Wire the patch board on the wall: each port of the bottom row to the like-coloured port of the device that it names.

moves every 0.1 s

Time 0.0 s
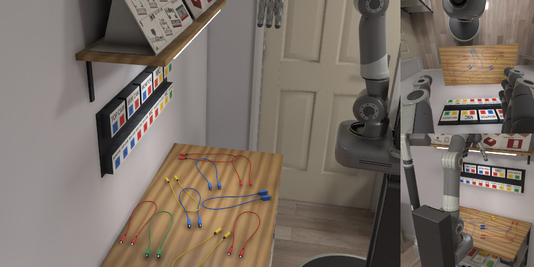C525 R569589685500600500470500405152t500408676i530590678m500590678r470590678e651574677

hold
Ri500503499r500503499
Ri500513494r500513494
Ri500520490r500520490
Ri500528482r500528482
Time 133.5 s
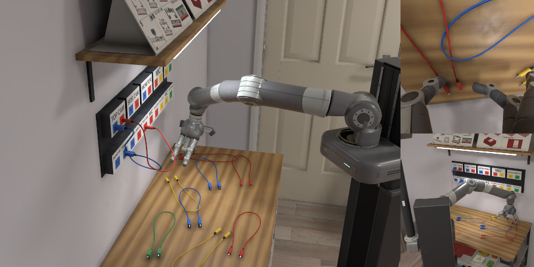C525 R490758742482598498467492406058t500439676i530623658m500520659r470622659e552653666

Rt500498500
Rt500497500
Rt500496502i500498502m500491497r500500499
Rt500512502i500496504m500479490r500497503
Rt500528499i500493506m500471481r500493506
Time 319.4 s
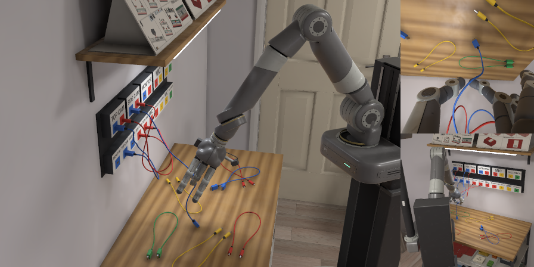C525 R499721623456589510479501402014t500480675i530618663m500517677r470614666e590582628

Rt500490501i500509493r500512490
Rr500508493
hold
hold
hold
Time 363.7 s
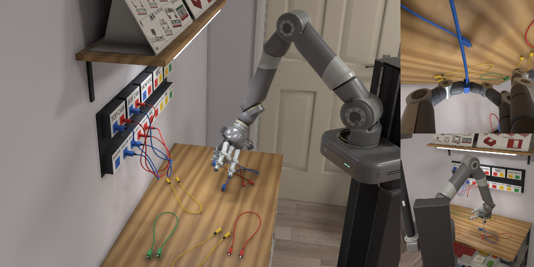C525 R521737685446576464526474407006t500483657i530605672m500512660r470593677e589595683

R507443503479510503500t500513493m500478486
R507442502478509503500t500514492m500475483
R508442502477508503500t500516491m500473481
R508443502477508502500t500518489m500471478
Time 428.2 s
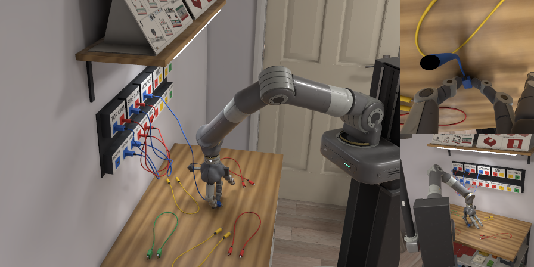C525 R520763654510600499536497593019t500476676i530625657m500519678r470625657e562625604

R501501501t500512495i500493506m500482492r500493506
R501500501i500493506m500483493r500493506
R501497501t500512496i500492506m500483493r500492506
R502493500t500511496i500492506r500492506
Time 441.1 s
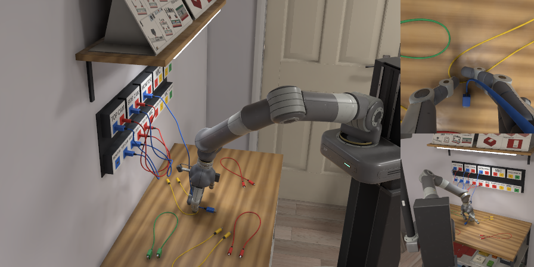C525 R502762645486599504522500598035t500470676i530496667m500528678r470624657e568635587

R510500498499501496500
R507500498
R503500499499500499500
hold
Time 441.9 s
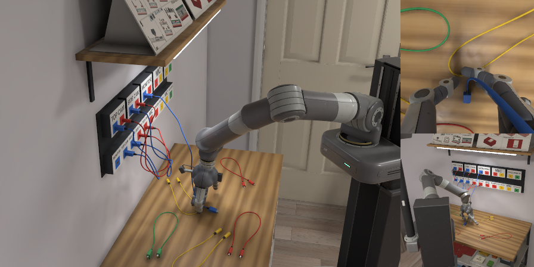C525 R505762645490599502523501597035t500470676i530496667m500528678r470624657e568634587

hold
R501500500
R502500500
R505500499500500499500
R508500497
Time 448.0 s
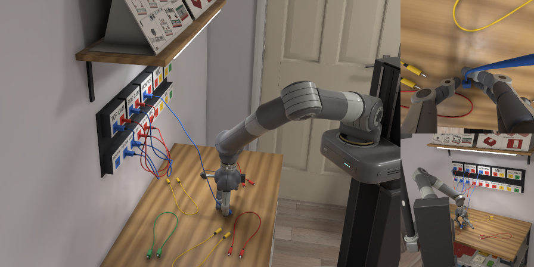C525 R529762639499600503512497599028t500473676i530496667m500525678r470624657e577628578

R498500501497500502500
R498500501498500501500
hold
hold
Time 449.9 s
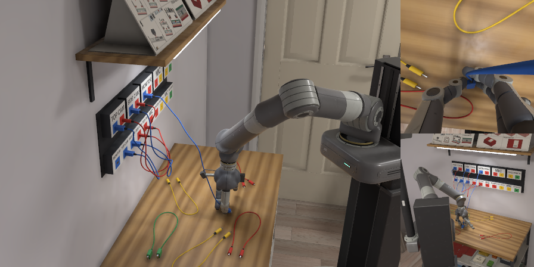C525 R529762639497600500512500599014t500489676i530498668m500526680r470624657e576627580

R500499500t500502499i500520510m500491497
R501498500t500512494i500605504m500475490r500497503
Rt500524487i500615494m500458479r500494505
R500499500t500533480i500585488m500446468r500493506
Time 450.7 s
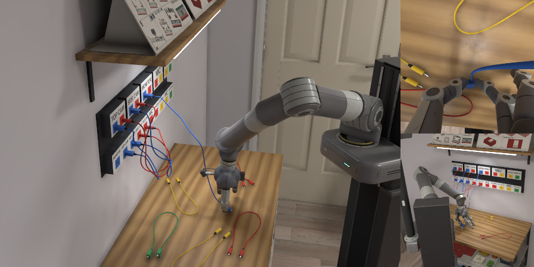C525 R528759640497600500512500599012t500489675i530600673m500525679r470612667e576626580

R497484501i500494503r500492505
R496478501r500492505
R496476501r500492505
R497479500r500492504e507490500
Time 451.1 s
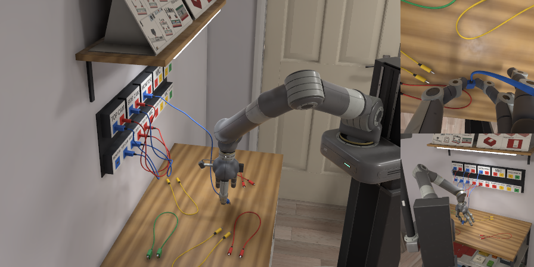C525 R527750640497600500512500599012t500489675i530596676m500525679r470602673e579621581

R498486500e505495499
R498492500r500495502
Ri500499501r500496502
R500499500
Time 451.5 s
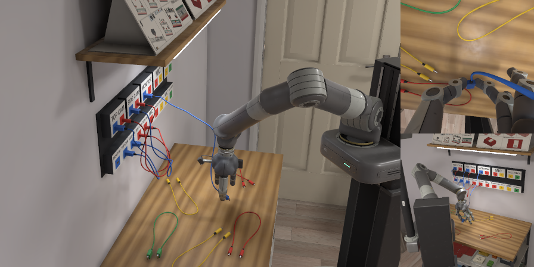C525 R526747640497600500512500599012t500489675i530595676m500525679r470597675e581619580

hold
hold
hold
hold
hold
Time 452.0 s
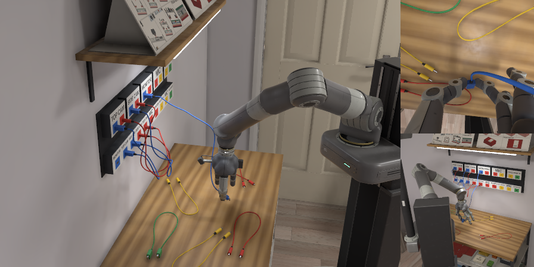C525 R526747640497600500512500599012t500489675i530595677m500525679r470595676e581619580

R500500497500501501500
R500501491501501503500
R500502478503503508500
R500504467504505512500
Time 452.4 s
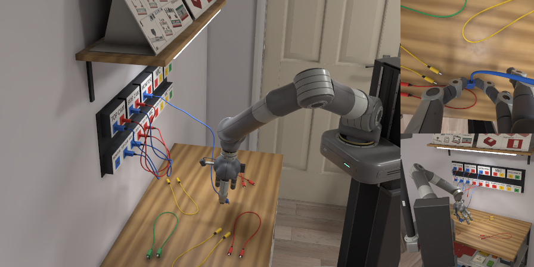C525 R526748633489599503516499599012t500489675i530595677m500525679r470595676e585618577

R501505459505506515500
R500505456505507517500e547504464
R500503458505510515500e547507467
R499502462503513512500
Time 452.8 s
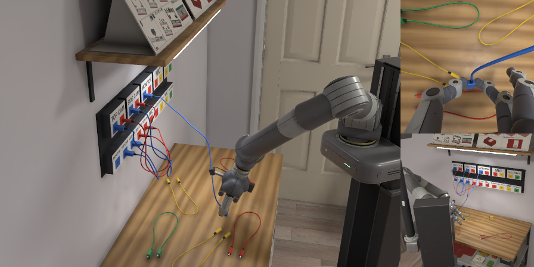C525 R525749615469594513529496596012t500489675i530595677m500525679r470595676e604619562

R498501472501515507500e523498490
R497499482500517502500e510497497
R495497486499517500500e508505494
R496498487499517500500e513518486
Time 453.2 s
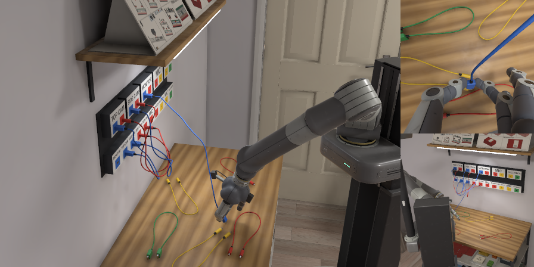C525 R524749607469593521552498585012t500489675i530595677m500525679r470595676e611620559

R497497488499519500500e515527482
R496496490499521499500e510526485
R495496491499522499500
R496497491499522499500
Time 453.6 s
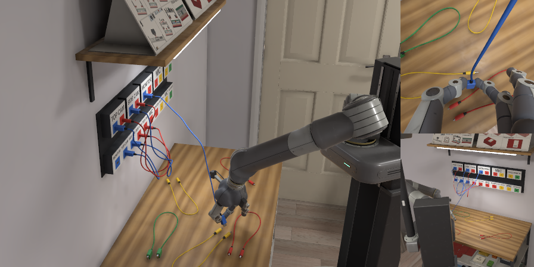C525 R522747603478593528576498565012t500489675i530595677m500525679r470595676e616630552

R495495490499524499500
R494492488499527499500
R493490487497529499500
R491485485492532500500
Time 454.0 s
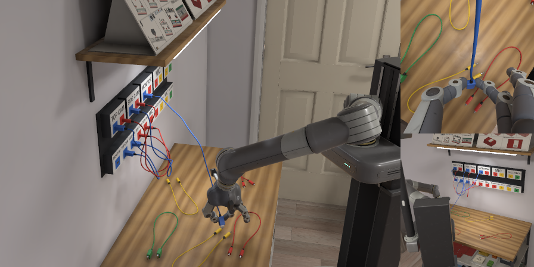C525 R520744597492595531596499528012t500489675i530595677m500525679r470595676e612634552

R489478483487535500500
R488475484485534499500
R489476486485530498500
R493483490488520498500
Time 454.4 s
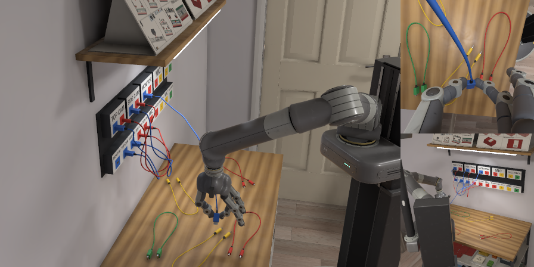C525 R516734590504599512598499482012t500489675i530595677m500525679r470595676e602625561

R496490495493510499500
R498496497497504499500
hold
R500500500499500500500
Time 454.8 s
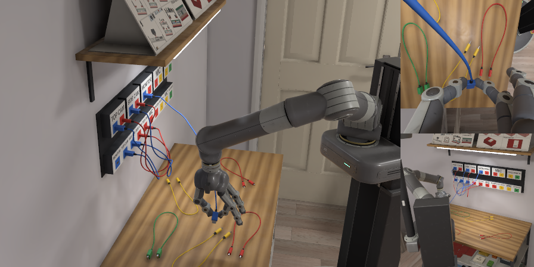C525 R515732589506600508597496476012t500489675i530595677m500525679r470595676e599622564

hold
hold
hold
R499497498499503501500
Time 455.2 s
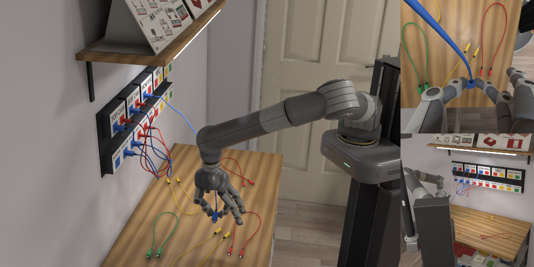C525 R515732589505600507597497476012t500489675i530595677m500525679r470595676e599621564

R497493497498507503500
R493483493496515506500
R489473489493523508500
R486466486490529509500e513479506
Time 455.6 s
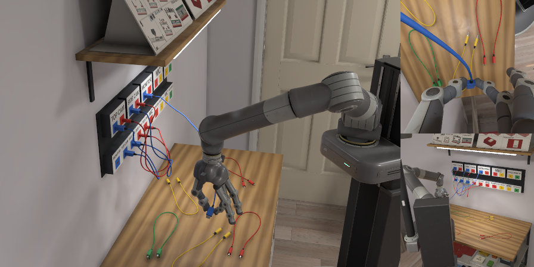C525 R511723585496600499587503450012t500489675i530595677m500525679r470595676e602616565

R484463486487532510500e515479506
R481464488487533510500
R479466491488532510500
R476470495490531511500
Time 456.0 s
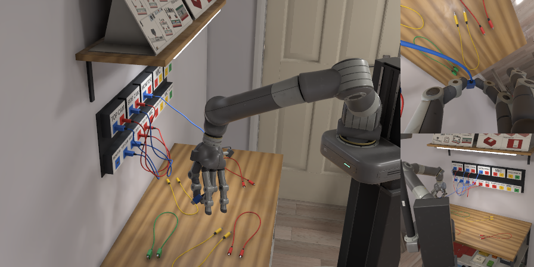C525 R502708580477596487552501414012t500489675i530595677m500525679r470595676e608608568

R474474500492531511500
R472477503494530512500
R470480506494529513500
R470482506494526514500
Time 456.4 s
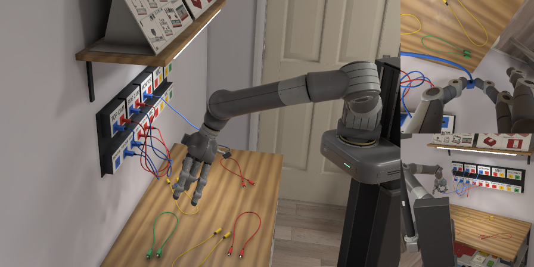C525 R489698582455589493509496400012t500489675i530595677m500525679r470595676e612609565

R469484508494523513500
R468487508494518511500
R467490508495514509500
R467494509497509506500e481516499
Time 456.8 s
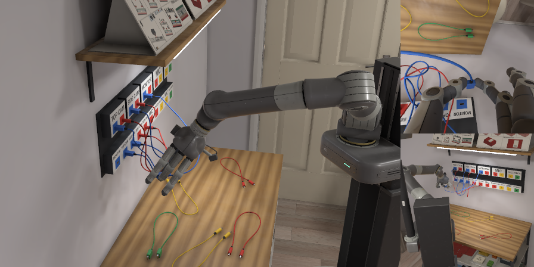C525 R474692585441581499484487402012t500489675i530595677m500525679r470595676e610614562

R467497508499504503500
R470499507
R474500506500500501500
R481500504
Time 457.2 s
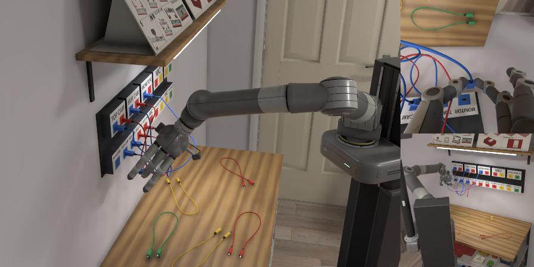C525 R462692588440580501482487403012t500489675i530595677m500525679r470595676e599619565

R486500503
R492499502
R496499501
hold
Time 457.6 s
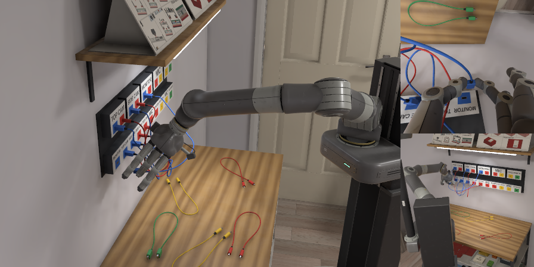C525 R459691589440580500482487403012t500489675i530595677m500525679r470595676e596621566

hold
hold
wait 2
R498500501
R496499503499500500500
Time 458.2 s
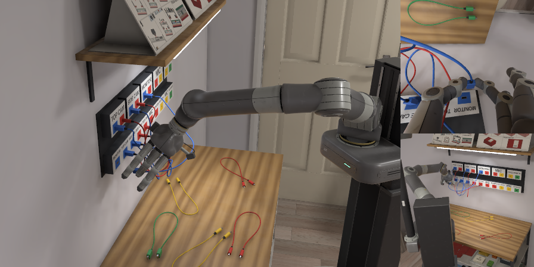C525 R458691589440580500482487403012t500489675i530595677m500525679r470595676e595621567

R491497506
R488496508
R486496509499500500500
R486496509
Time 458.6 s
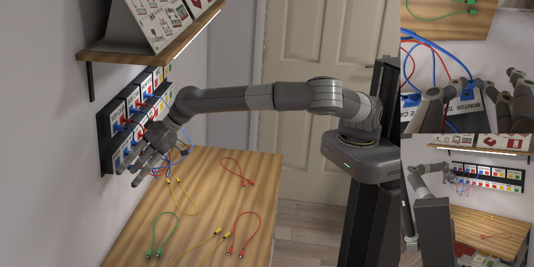C525 R453690592440580499482485403012t500489675i530595677m500525679r470595676e591621570

R490496507
R494498504
hold
hold
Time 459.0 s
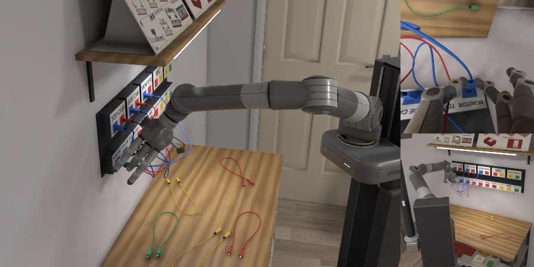C525 R450689594440580499482485403012t500489675i530595677m500525679r470595676e588621572

hold
R500499500
R500499500
R499498501
R499497501
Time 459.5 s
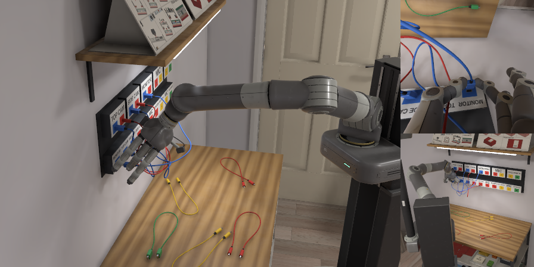C525 R450689594440580499482485403012t500489675i530595677m500525679r470595676e588621572

R497496502
R495496502
R493499502
R493502502
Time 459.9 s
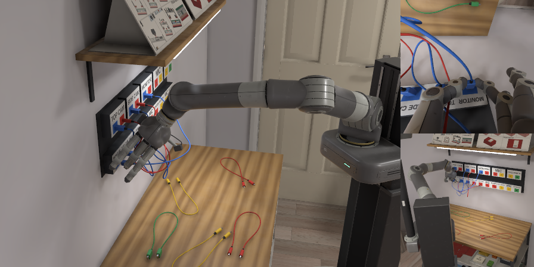C525 R448688595440580499482485403012t500489675i530595677m500525679r470595676e586622574

R494502501
R497500500
R499500500
R499500500
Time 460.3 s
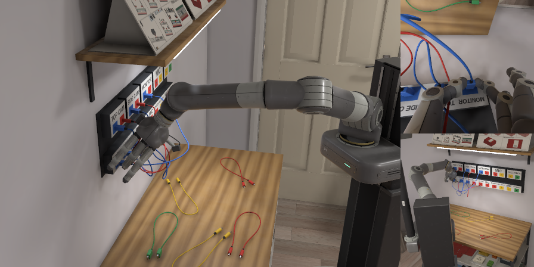C525 R447688595440580499482485403012t500489675i530595677m500525679r470595676e584622574

hold
hold
R499500500
R498500500
R497500501
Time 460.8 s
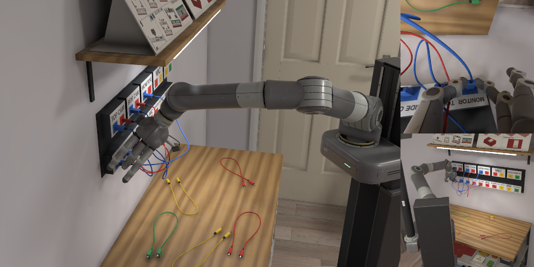C525 R446688595440580499482485403012t500489675i530595677m500525679r470595676e584623574

hold
hold
R497500501
R496500501
R494500501
